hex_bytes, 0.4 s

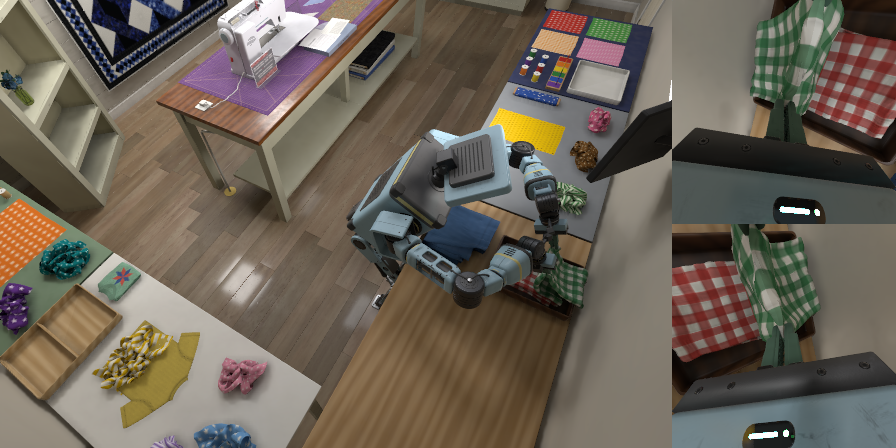R 725 1395 692, 56 83 -4, 71 -51 -49, 4. L 792 1398 802, 32 83 -45, -77 51 39, 3. Base. Camera 1576, -6 82 56, 100 8 0

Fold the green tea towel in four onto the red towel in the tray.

7C35F384B8797FB822F1D7D7A0685A78D7FE816FFF800800800
